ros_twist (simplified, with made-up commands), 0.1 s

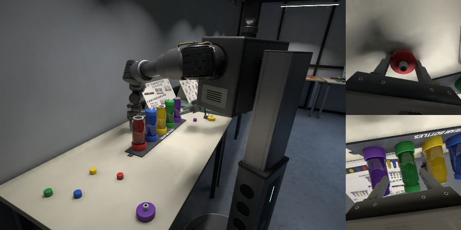R 489 -97 124, 74 51 -44, -56 83 0, 84. L 623 178 17, 0 0 -100, -17 -98 0, 62. Base. Camera -384 746 537, 71 -61 -34, -64 -77 4

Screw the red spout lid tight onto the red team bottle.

right_twist: {linear: {x: 0.000, y: 0.000, z: 0.000}, angular: {x: 0.00, y: 0.00, z: 0.00}}
right_gripper: {position: 0.084}
left_twist: {linear: {x: 0.011, y: -0.024, z: 0.214}, angular: {x: 0.00, y: 0.00, z: 0.00}}
left_gripper: {position: 0.045}
cmd_vel: {linear: {x: 0.000, y: 0.000}, angular: {z: 0.00}}
